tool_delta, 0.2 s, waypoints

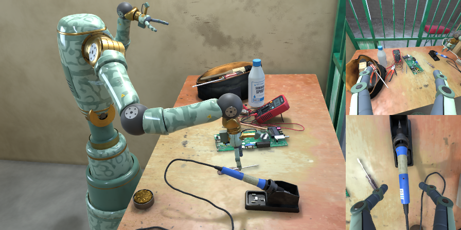R 123 583 717, 14 99 -5, -22 -2 -97, 45, tips 0 -28 96, 0 28 97. L -87 338 1291, 83 37 -42, -45 -2 -89, 83, tips 0 50 96, 0 -49 97. Camera 734, -6 50 86, 99 11 0

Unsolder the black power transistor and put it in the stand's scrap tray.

R502500445500500500499t500500500i500501500 L500499499500500500500
